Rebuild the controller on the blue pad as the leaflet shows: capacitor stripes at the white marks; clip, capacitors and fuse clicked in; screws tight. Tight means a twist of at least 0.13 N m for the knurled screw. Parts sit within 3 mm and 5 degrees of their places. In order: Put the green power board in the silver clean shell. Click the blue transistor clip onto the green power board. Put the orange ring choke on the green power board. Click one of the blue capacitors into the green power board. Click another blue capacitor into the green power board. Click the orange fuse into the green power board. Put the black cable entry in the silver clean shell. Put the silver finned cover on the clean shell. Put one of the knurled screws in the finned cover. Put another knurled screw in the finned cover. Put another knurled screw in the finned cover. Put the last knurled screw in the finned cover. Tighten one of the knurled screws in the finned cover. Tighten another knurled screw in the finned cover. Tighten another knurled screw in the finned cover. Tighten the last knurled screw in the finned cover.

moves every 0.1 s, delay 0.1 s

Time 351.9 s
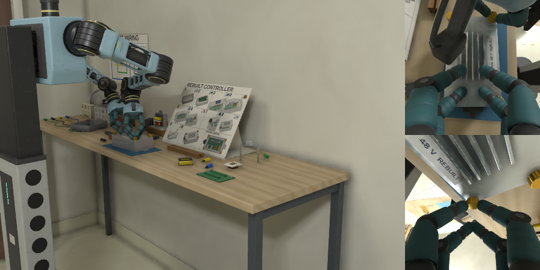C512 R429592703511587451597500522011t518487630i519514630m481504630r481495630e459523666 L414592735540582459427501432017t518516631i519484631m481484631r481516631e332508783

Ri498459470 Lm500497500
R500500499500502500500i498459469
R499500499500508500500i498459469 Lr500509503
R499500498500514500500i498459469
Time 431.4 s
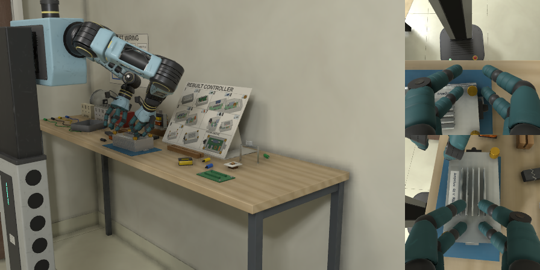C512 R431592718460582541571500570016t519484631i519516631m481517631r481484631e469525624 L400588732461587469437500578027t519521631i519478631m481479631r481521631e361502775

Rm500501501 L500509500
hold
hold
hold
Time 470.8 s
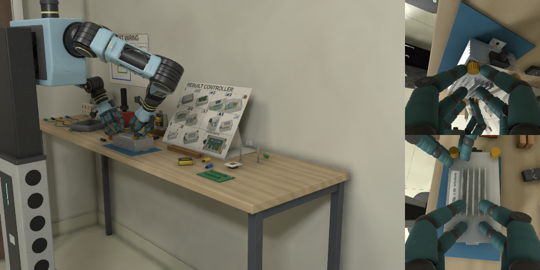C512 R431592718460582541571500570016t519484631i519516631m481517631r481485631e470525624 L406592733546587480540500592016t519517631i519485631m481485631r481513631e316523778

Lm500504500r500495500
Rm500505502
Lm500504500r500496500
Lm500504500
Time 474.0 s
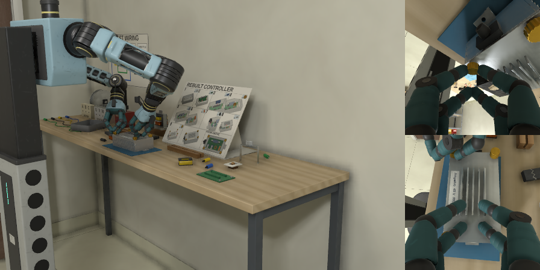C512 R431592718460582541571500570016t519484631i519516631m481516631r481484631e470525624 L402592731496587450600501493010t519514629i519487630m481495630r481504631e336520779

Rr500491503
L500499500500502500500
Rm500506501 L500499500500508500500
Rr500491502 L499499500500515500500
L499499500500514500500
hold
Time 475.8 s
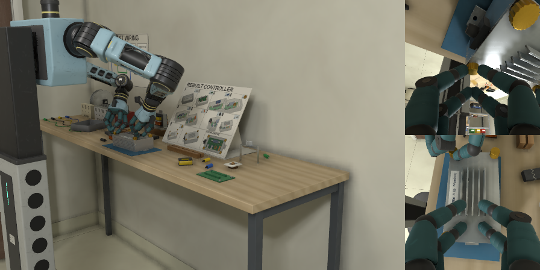C512 R431592718460582541571500570016t519484631i519516631m481516631r481484631e470525624 L401592731482587453594501466010t520514629i519487630m481495630r481504631e342520778

Lt499480490i502534477m500532476r500467475
Lt500493498i501513495m500512494r500488494
Lt500501500i500499500m500499500r500501500
Lt500503500i500497500m500497500r500503500
Lt500505500i500496500m500495500r500505500
Lt499509501i500493500m500487500r500515500
Lt499508501
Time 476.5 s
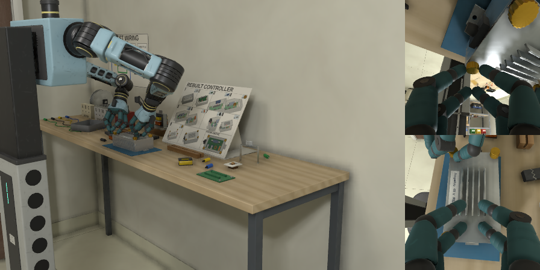C512 R431592718460582541571500570016t519484631i519516631m481516631r481484631e470525624 L401592731482587453594501466018t520517629i519483631m481491631r481507631e342520778

Lt499503501i500496500
Lt499498501i500499500m500495500
hold
Lr500501500
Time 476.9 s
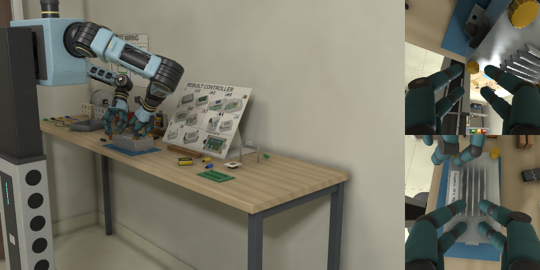C512 R431592718460582541571500570016t519484631i519516631m481516631r481484631e470525624 L401592731482587453594501466028t519522631i519478631m481479631r481521631e342520778

hold
hold
Lt500501500
Rm500506502 L499500499
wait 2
L500500500
Rr500492503
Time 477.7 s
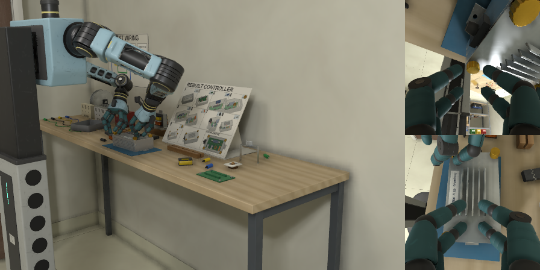C512 R431592718460582541571500570016t519484631i519516631m481516631r481484631e470525624 L401592731482587453594501466028t518522631i519478631m481478631r481521631e342520778

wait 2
Lt500495500i500505500m500505500r500494500
hold
Lt500495500i500505500
Lt500495500i500505500m500505500r500494500
Lt500495500i500505500m500505500r500494500
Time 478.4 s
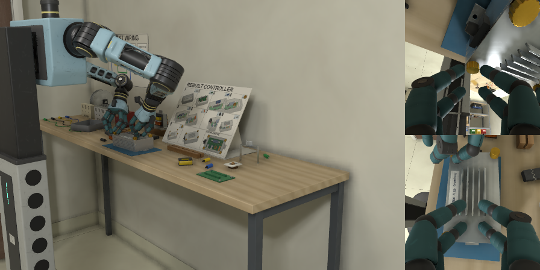C512 R431592718460582541571500570016t519484631i519516631m481516631r481484631e470525624 L401592731482587453594501466019t518517631i519482631m481483631r481516631e342520778

Lt500499500i500505500r500494500
Li500501499m500505500r500494499
Li500500499m500505500r500494499
Lr500495500
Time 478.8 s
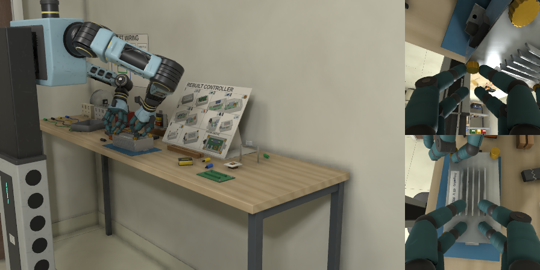C512 R431592718460582541571500570016t519484631i519516631m481516631r481484631e470525624 L401592731482587453594501466015t518516632i519485632m481487631r481510631e342520778

Lm500505500r500496500
Lm500505500
Lm500505500
Rm500505503 Lt500487495i500518493m500516491r500483491
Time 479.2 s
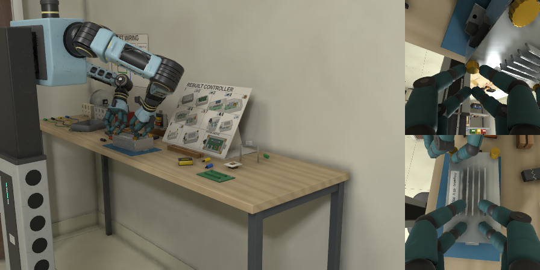C512 R431592718460582541571500570016t519484631i519516631m481516631r481484631e470525624 L401592731482587453594501466016t518516631i519484631m481492631r481506631e342520778

Lt500476488i500533481m500531478r500468477
Rr500492504 Lt500469481i500542468m500539464r500459463
Rm500506502 Lm500538466r500460464
Rr500492503 L500500501500501500500
Li500541469m500538467
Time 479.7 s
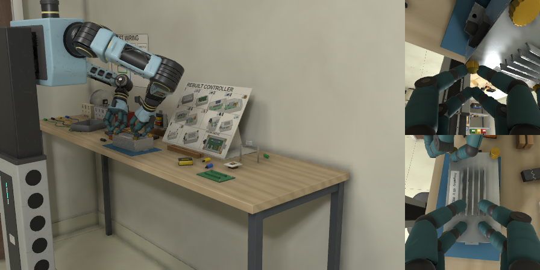C512 R431592718460582541571500570016t519484631i519516631m481516632r481484632e470525624 L401592730482587453594501466010t518513630i519487630m481495630r481504630e342520778

L499500501500508500500
L498500502500518499500e515496497
L498500502500525500500
Rr500491502 L498500502500527500500
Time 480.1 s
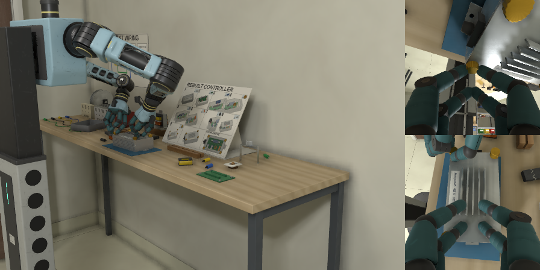C512 R431592718460582541571500570016t519484631i519516631m481516632r481484632e470525624 L401592731477587455589500455010t518513630i519486630m481495630r481504630e344520778

Rm500506501 L498500502500522500500
L499500502
Lt500473484
hold
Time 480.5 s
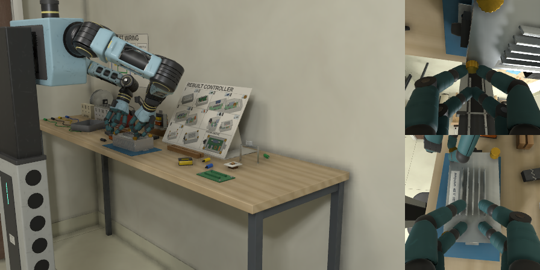C512 R431592718460582541571500570016t519484631i519516631m481516631r481484631e469525624 L400592731468586461577500436010t519512629i519486630m481495630r481504630e350519776

Rm500505501
hold
L501500503500501500500
L501500503500508500500
Rr500490503 L501500503500514500500
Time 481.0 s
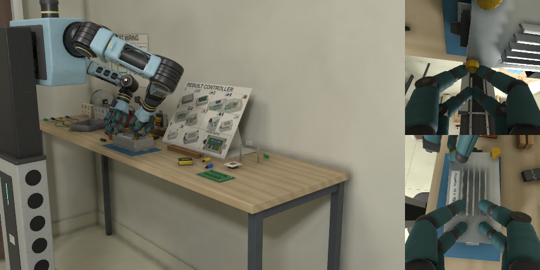C512 R431592718460582541571500570016t519484631i519516631m481517631r481485631e469525624 L400592731467586462576500435009t518512629i519487630m481495630r481504630e350519776

Rm500504502 L501500503501513499500
hold
Li500541468
Rr500490503 L501500502500501500500
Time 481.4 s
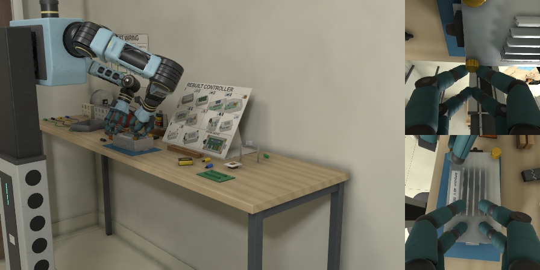C512 R431592718460582541571500570016t519484631i519516631m481517631r481484631e469525624 L400592731462586466567500426009t519512629i519487630m481495630r481504630e353519775

Rm500503502
hold
Rr500490503 L502500502500504499500
Rr500490503 L502500503500512499500
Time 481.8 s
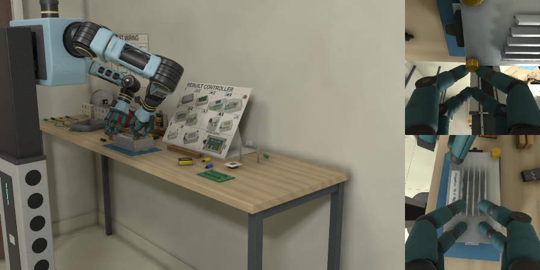C512 R431592718460582541571499570016t519484631i519516631m481516631r481484631e469525624 L399592731462586467567501425008t518512629i519488630m481495630r481504630e353519774

L502500502500514499500t500481488i500532474m500538466r500460464
L502500501500511500500
Lt500505505i500497504m500501501r500500501
Rm500502501
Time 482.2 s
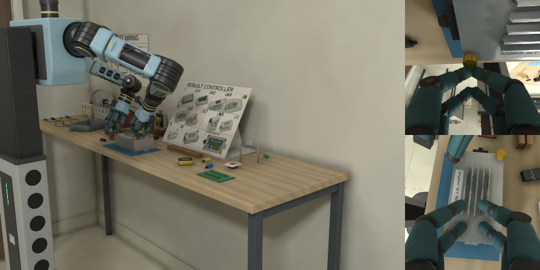C512 R431592718460582542571499570016t519484631i519516631m481517631r481484631e470525624 L399592732458586471557500418000t518504626i519495628m481495630r481504630e355519773

Lt500503504i500499503
Lt500498501i500503501
Lt500505500i500494500m500493499r500507499
Rm500502501 Lt500514500i500485499m500485499r500515499
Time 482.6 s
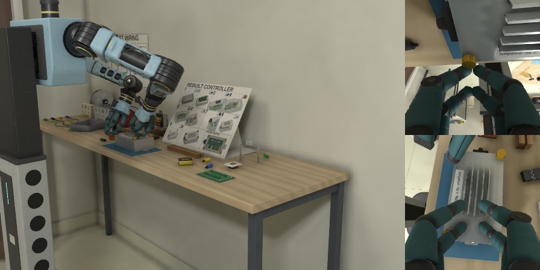C512 R431592718460582541571499570016t519484631i519516631m481517631r481484631e470525624 L399592732458586472555500417000t518508631i519491632m481493632r481507632e356518773

Li500483498
Rm500501501 Li500486498
Li500496500
Rr500491503 Li500501501
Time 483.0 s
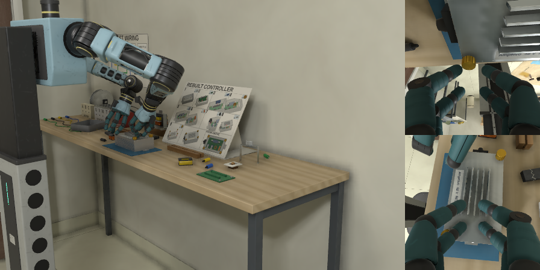C512 R431592718460582541571499570016t519484631i519516631m481517631r481483631e470525624 L400592732458586472555500417028t518521631i519477630m481480631r481520631e356518773

Li500503501
hold
Rr500492503
Li500501500
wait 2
R498505498t500488500i500512500m500514500r500478501 L500497500
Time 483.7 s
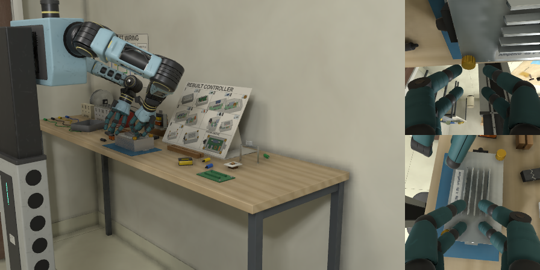C512 R431592718460582541571499570016t519484631i519516631m481517631r481483631e470525624 L400592732458586472555500417028t518522631i519478631m481478631r481522631e356518773

R498501498t500477500i500523500m500529499r500464499 L500493501
R499494498m500533499r500459498 L499485501501500499500
R498486498m500529497r500462496 L497479503501499499500
R497481497m500509499r500470495 L490475509503498497500
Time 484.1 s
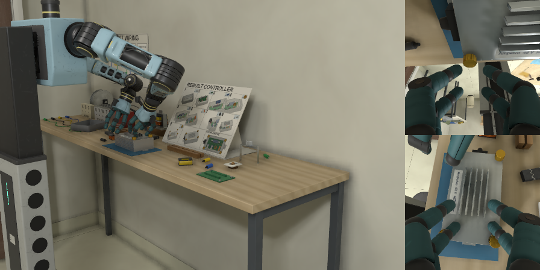C512 R431592718460582541571500570051t519465631i519533632m481537631r481467632e470525624 L400590733458586472556500417027t518522631i519478631m481478631r481522631e356518774

R497481498m500496500r500482495 L482474518506496496500
R497486501498500498500m500490501r500506501 L473476532509493493500
R496492505495501496500r500518503 L466478544512490491500
R491496511487502490500r500520504 L460479552513488489500
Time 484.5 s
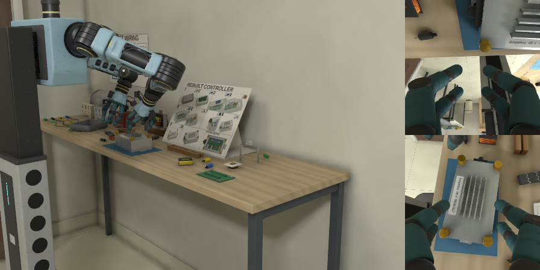C512 R431586717460582541571500570061t519461631i519538631m481544631r481440628e470523623 L396582738464590476559502419027t518522631i519478631m481478631r481522631e347512779

R486497516480504483500 L456480555514488487500
R482497522474506476500 L455480556514487487500
R481496524471507473500r500503500 L455480556513487487500
R484495521475506475500 L457481554512488487500
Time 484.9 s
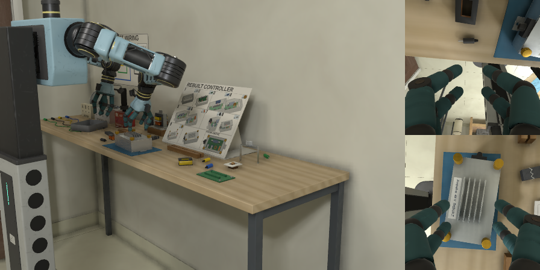C512 R427585722474593525574503568061t519461631i519538631m481540631r481459631e470523638 L383575756480597487570504429027t518522631i519478631m481478631r481522631e322504784

R488495515481505480500 L461483549511489488500
R493496508 L469486538509491490500
R497498502495501494500 L479490525506493493500
L489494513504496497500
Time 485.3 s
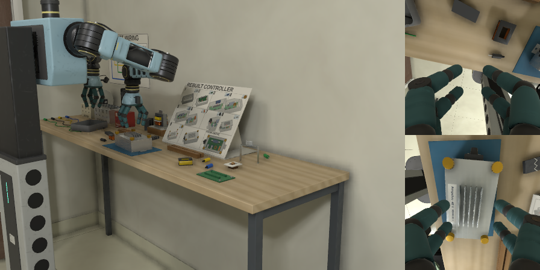C512 R423584728498600501578501563061t519461631i519538631m481539631r481461631e464521661 L370569774496600497579501439027t518522631i519478631m481478631r481522631e297500778

L495497506502498499500
hold
hold
hold
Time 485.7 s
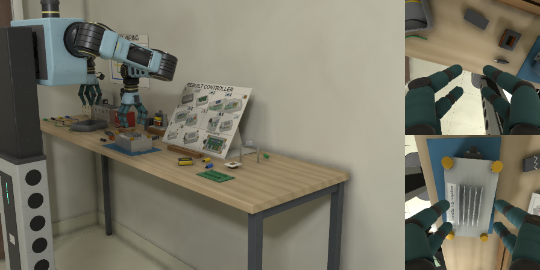C512 R424584728500600500578500563061t519461631i519538631m481539631r481461631e463521663 L368568777500600500582500442027t518522631i519478631m481478631r481522631e292499776

hold
hold
L501499497
R501501498 L501499496
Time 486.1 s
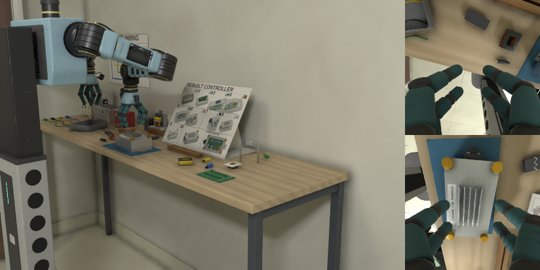C512 R423584728500600500578500563061t519461631i519538631m481539631r481461631e463521663 L367568778500600500582500442027t518522631i519478631m481478631r481522631e292499775

R502501498
hold
hold
hold
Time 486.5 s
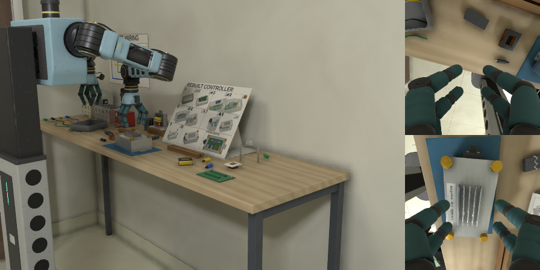C512 R424584728500600500578500563061t519461631i519538631m481539631r481461631e463521662 L367568777500600500582500442027t518522631i519478631m481478631r481522631e292499776

R499502498500501500500
R499505497500502500500
R499511496500503500500
R499515495501504500500
R499518495501505500500
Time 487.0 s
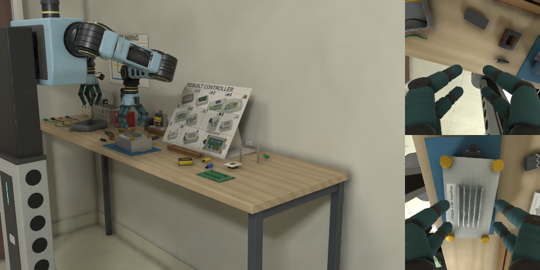C512 R424585727500600500579500561061t519461631i519538631m481539631r481461631e463522662 L367568777500600500582500442027t518522631i519478631m481478631r481522631e292499776

R498519494501505500500
R498516495500504500500
R499512496e499502500
hold
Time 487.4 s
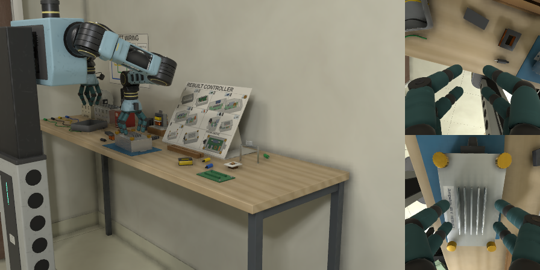C512 R423591726500600500582500557061t519461631i519538631m481539631r481461631e462525661 L368568777500600500582500442027t518522631i519478631m481478631r481522631e292499776

hold
hold
hold
hold
hold
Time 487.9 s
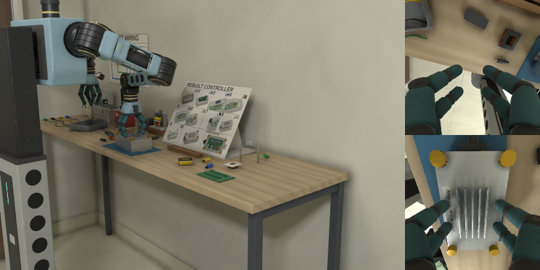C512 R423594726500600500583500556061t519461631i519538631m481539631r481461631e462525661 L367568777500600500582500442027t518522631i519478631m481478631r481522631e292499776

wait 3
Rt500505500i500495500m500495500r500505500
hold
Rt500505500i500495500m500495500r500505500
Rt500505500i500495500m500495500r500505500
Rt500505500i500495500m500495500r500505500
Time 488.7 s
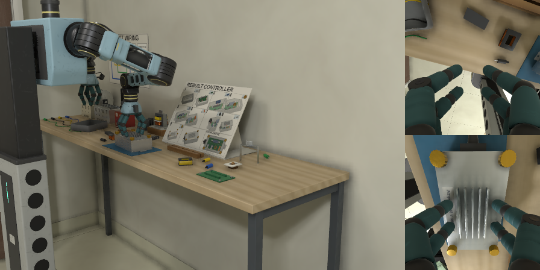C512 R423594726500600500583500556052t519466631i519534631m481535631r481465631e462525661 L367568777500600500582500442027t518522631i519478631m481478631r481522631e292499776

Rt500505500i500495500m500495500r500505500
Rt500505500i500495500m500495500r500505500
Rt500505500i500495500m500495500r500505500
Rt500505500i500495500m500495500r500505500
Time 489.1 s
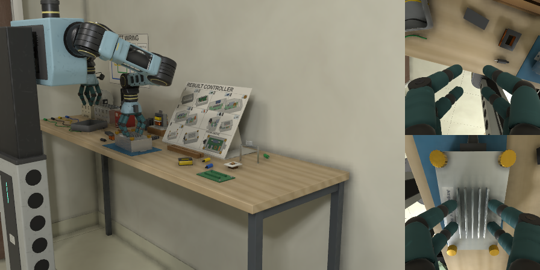C512 R423594726500600500583500556041t519472631i519529631m481530631r481470631e462525661 L367568777500600500582500442027t518522631i519478631m481478631r481522631e292499776

Rt500499500i500499500m500495500r500505500
Rt500506499i500490498m500491499r500509498
Rt500519493i500471489m500473490r500528489
Rt500531487i500456477m500458478r500543477
Rt500533485i500453473m500454474r500546473
R499499499i500454473m500455474
R498499498500499500500
R496499497500498500500t500531486
R494499496500496500500
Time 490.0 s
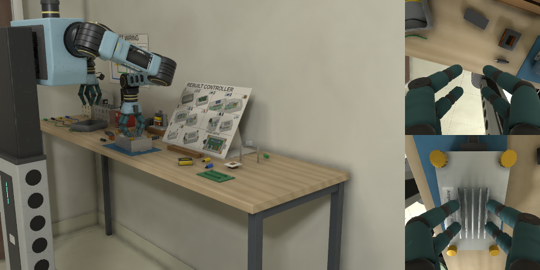C512 R423594726500600500583500556035t519475630i519526631m481526631r481475631e462525661 L368568777500600500582500442027t518522631i519478631m481478631r481522631e292499776

R491499495500495500500
R490499494500494500500
R491499494500494501500
R493499495500495501500
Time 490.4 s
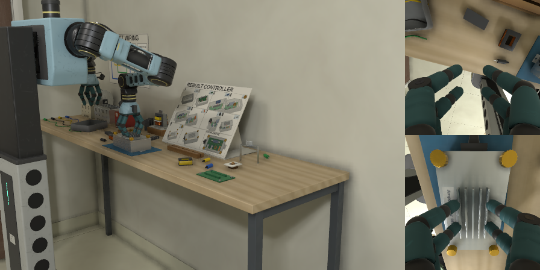C512 R421594725501600500580499560035t519475630i519527631m481526631r481475631e462525661 L368568777500600500582500442027t518522631i519478631m481478631r481522631e292499776

R495499496
R497499497500498500500
hold
hold
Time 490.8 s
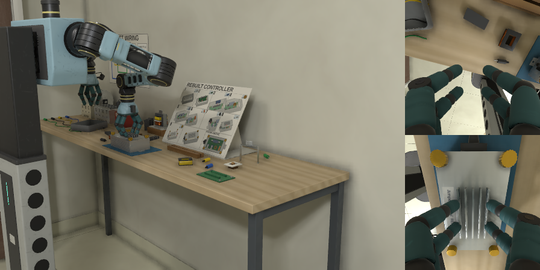C512 R420594724500600500578500563035t519475630i519527631m481526631r481475631e462525661 L368568777500600500582500442027t518522631i519478631m481478631r481522631e292499776

Rt500524491i500463482m500464483r500536483
Rt500508498i500486497m500487497r500513497
Rt500499500i500501500m500501500r500499500
Rt500497500i500503500m500503500r500497500
R499499498t500495500i500504500m500504500r500495500
Rt500490501i500508500m500508500r500490500
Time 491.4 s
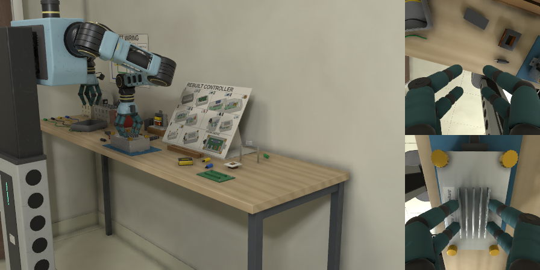C512 R419594724500600500577500564040t519473630i519530631m481529631r481473631e462525662 L367568777500600500582500442027t518522631i519478631m481478631r481522631e292499776

Ri500508500m500508500r500492500
Ri500505500m500505500
Ri500501500m500501500
hold
